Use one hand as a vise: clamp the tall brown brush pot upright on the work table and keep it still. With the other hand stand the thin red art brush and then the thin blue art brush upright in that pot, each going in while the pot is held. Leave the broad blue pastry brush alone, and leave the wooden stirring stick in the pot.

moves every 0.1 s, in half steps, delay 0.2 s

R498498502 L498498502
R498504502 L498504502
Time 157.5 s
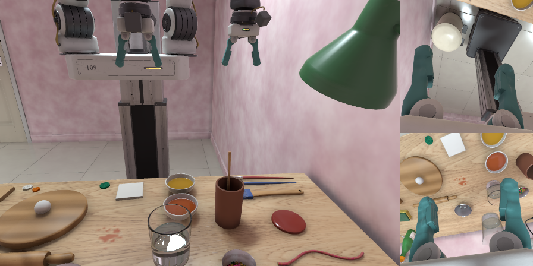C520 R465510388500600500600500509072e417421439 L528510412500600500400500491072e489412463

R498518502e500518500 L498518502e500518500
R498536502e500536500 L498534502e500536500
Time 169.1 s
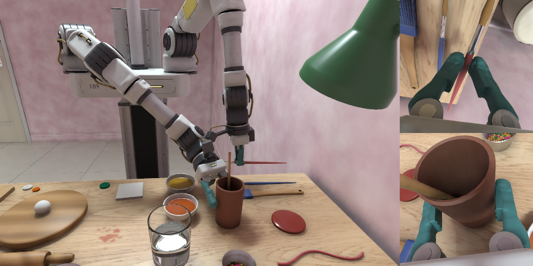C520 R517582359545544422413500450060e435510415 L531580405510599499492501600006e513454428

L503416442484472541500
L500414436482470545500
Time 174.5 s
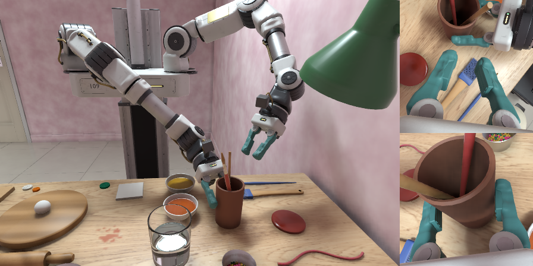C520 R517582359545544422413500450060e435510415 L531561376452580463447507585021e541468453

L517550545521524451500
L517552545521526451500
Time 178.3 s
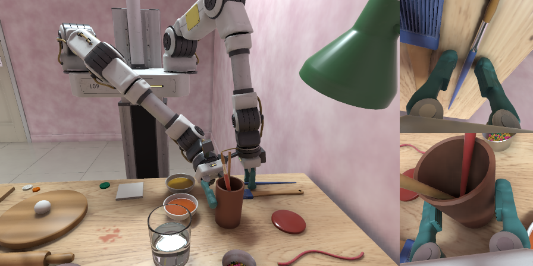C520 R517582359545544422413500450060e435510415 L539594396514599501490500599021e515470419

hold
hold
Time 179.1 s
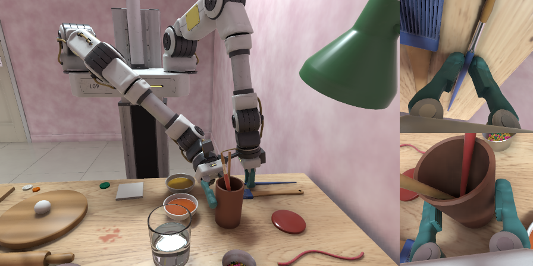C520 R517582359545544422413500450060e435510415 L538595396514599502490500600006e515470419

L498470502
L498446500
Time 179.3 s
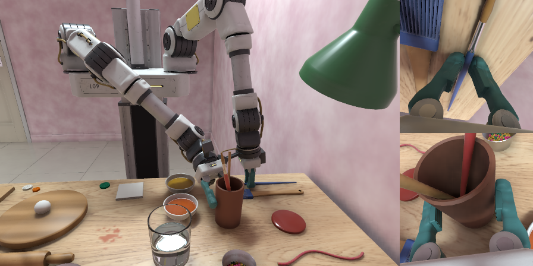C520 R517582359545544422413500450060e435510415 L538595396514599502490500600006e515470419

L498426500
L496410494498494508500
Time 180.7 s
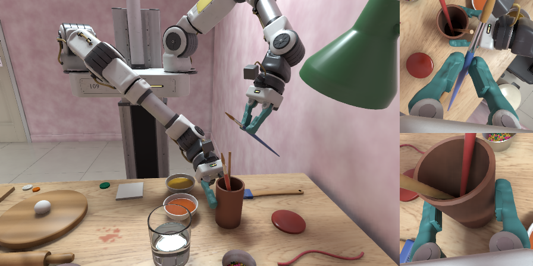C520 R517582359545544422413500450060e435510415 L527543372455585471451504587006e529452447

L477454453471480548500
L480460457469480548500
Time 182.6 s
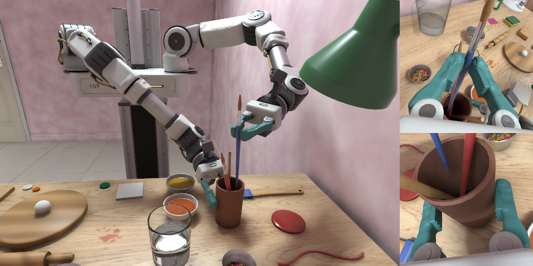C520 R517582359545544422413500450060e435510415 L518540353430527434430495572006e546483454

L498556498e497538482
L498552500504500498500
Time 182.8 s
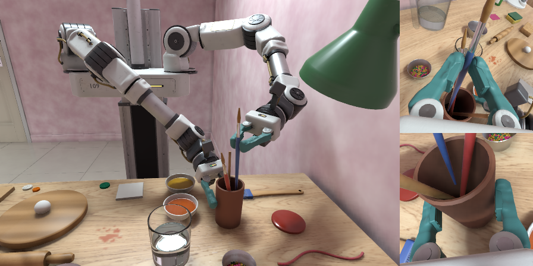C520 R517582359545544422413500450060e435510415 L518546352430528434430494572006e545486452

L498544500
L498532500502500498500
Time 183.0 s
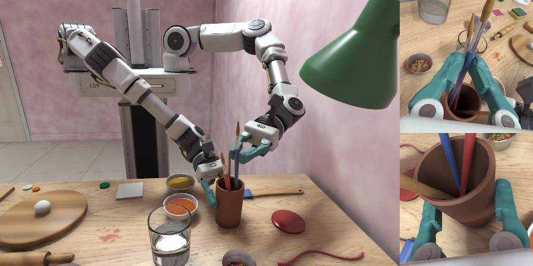C520 R517582359545544422413500450060e435510415 L518552352431529434430494571006e545490450

L496522500502500498514
hold
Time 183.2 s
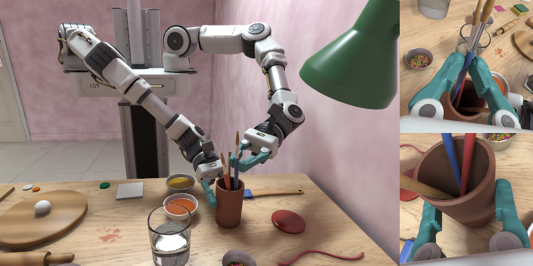C520 R517582359545544422413500450060e435510415 L518556352430530435430493571006e545493448

L498502502
hold
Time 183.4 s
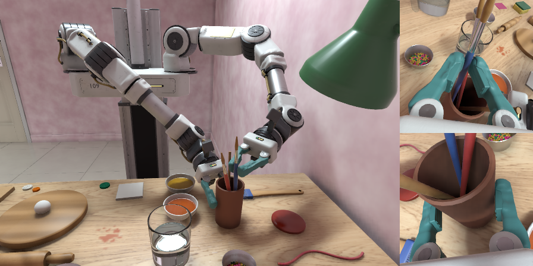C520 R517582359545544422413500450060e435510415 L518558352430530435430493571006e544494448

hold
hold
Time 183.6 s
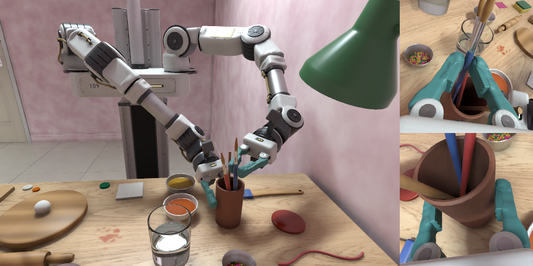C520 R517582359545544422413500450060e435510415 L518558352431531435430493571011e544494447

hold
hold
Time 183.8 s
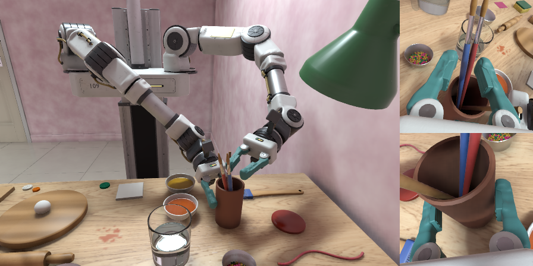C520 R517582359545544422413500450060e435510415 L518558352431531435430493571020e544494447

R498498502500500500512 L509492512
L519486523
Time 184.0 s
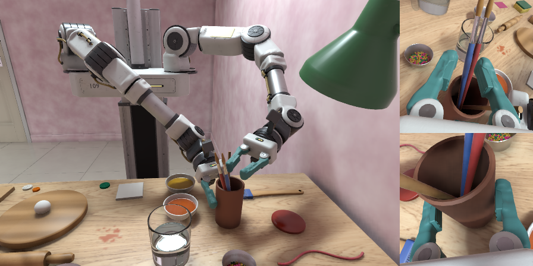C520 R517582359545544422413500450060e435510415 L518558352431531435430493571020e544494447

L532478538
R498496502 L537472548
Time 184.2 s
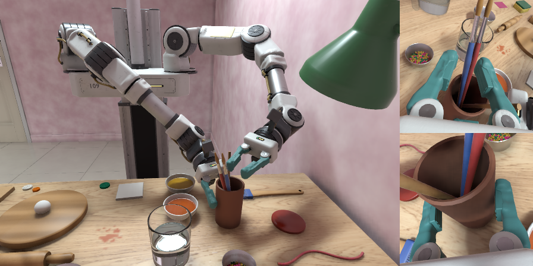C520 R517582359545544422413500450060e435510415 L520558353431531435430494571020e545494448

R493492510 L541466556
R487486521 L539460558
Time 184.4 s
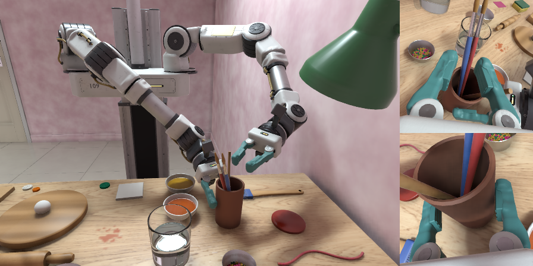C520 R517582359545544422413500450068e435510415 L523556357431531435430494571020e546492451

R478480533 L535458560
R472472544 L531456558
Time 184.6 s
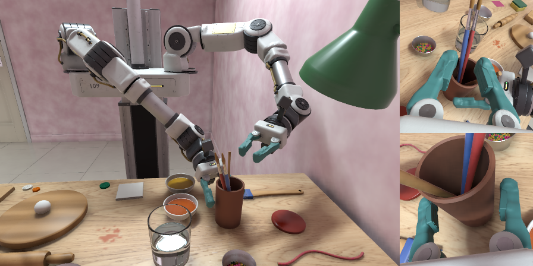C520 R517581360545544422413500450072e434509414 L527553362431531435430494571020e547489455

R463466558 L525460553e505480552
R456462565 L518468541500500500530
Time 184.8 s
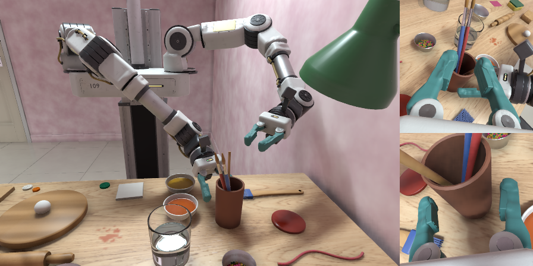C520 R515580364545544422413500450072e433506412 L531549368431531435430494571020e548485460

R452464565 L511480525
R453466557 L503490510498500500540
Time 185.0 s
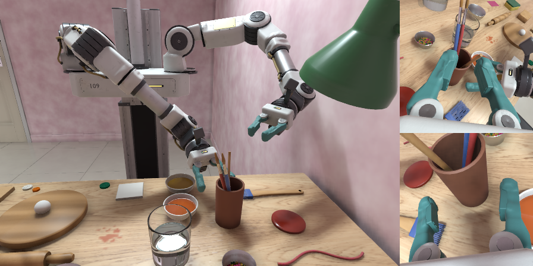C520 R511576370545544422413500450072e430501410 L534545373431531435430494571020e548482465

R457474546 L498496502498502502540
R464478534 L498498500500500500533
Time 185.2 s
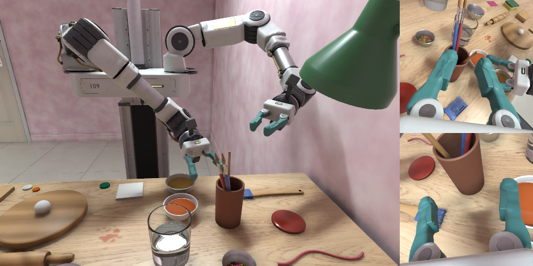C520 R506573376545544422413500450072e427496407 L535543375431531434430494571028e548481469

R477486519 L498498502500500500500
R490494509
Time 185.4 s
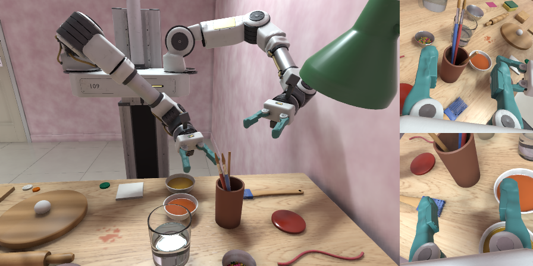C520 R502570380545544422413500450072e425493406 L535543375431530435430494571066e548481469

hold
hold
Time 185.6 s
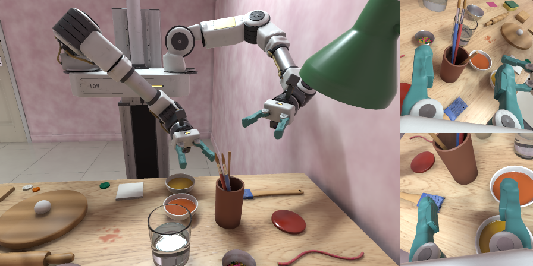C520 R500569382545544422413500450072e424491405 L535543375431530434430494571072e548481469

hold
hold
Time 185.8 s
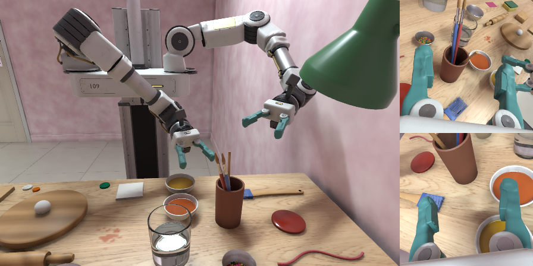C520 R501569382545544422413500450072e424491405 L535543375431530434430494571072e548481469

hold
hold
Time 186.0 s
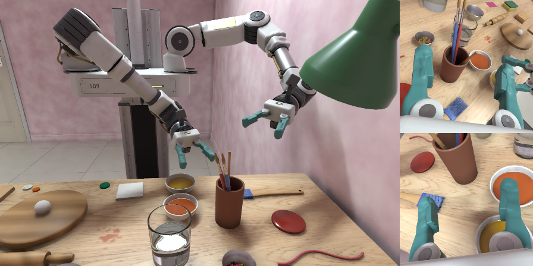C520 R501569382545544422413500450072e424491405 L535543375431530434430494571072e548481469

hold
hold
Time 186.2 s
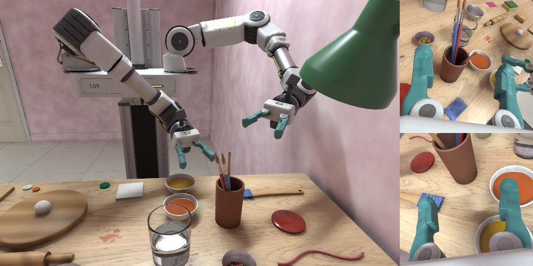C520 R501569382545544422413500450072e424491405 L535543375431530434430494571072e548481469

hold
hold
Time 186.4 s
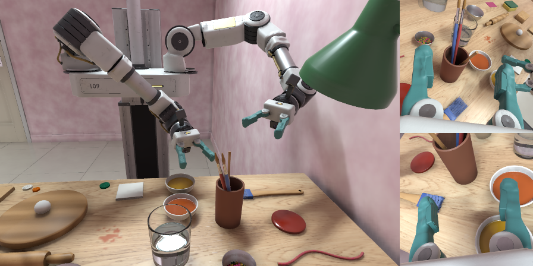C520 R501569382545544422413500450072e424491405 L535543375431530434430494571072e548481469

done
